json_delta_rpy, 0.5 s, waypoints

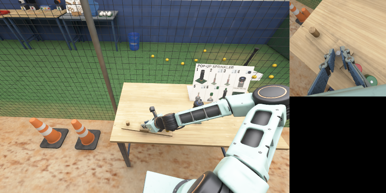R 401 234 58, 32 49 -81, 84 -54 1, 19. Base. Camera -3 151 778, 66 14 -74, 21 -98 0

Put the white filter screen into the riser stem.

{"arm": {"position": {"x": 1.0, "y": 0.0, "z": 0.6}, "rotation": {"roll": -0.1, "pitch": -0.1, "yaw": 0.0}, "grip": 0.05}, "base": {"forward": -0.1, "left": -0.3, "turn_left": 0.0}}
